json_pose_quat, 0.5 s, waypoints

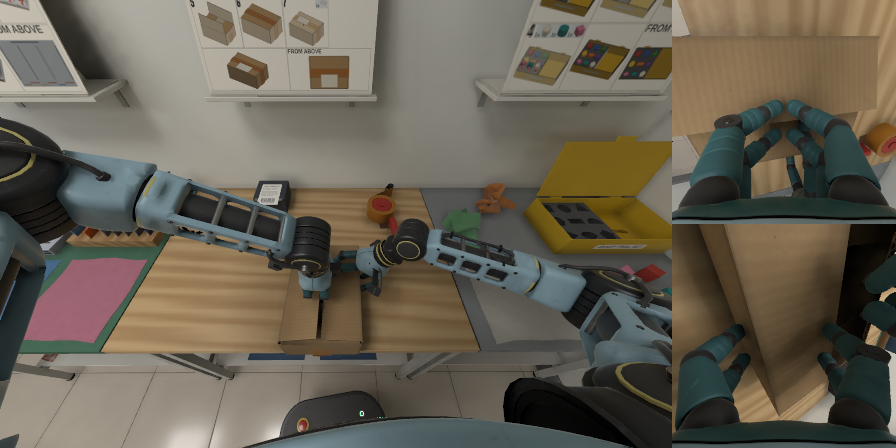R 420 -93 91, 17 52 -84, 25 80 54, 79, tips 18 -48 131, 19 48 131, -19 48 131, -19 -48 131. L 385 -11 146, 21 -4 -98, 96 -21 21, 2, tips 19 10 132, 19 -8 130, -19 -10 131, -19 11 131. Base. Head -9 49. Camera 130 -13 645, 65 -10 -75, -15 -99 0
{"right": {"position": [0.420, -0.093, 0.091], "rotation": [0.045, 0.146, 0.948, 0.279], "gripper": 0.079, "thumb": [0.018, -0.048, 0.131], "index": [0.019, 0.048, 0.131], "middle": [-0.019, 0.048, 0.131], "ring": [-0.019, -0.048, 0.131]}, "left": {"position": [0.385, -0.011, 0.146], "rotation": [0.080, 0.775, 0.624, 0.068], "gripper": 0.002, "thumb": [0.019, 0.010, 0.132], "index": [0.019, -0.008, 0.130], "middle": [-0.019, -0.010, 0.131], "ring": [-0.019, 0.011, 0.131]}, "base": [0.000, 0.000, 0.000], "head": [-0.151, 0.851]}

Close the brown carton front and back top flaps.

{"right": {"position": [0.420, -0.092, 0.090], "rotation": [0.044, 0.149, 0.948, 0.279], "gripper": 0.065, "thumb": [0.019, -0.041, 0.131], "index": [0.019, 0.043, 0.131], "middle": [-0.019, 0.045, 0.131]}, "left": {"position": [0.372, -0.013, 0.136], "rotation": [0.081, 0.774, 0.624, 0.066], "gripper": 0.010, "index": [0.019, -0.017, 0.133], "ring": [-0.019, 0.010, 0.131]}}
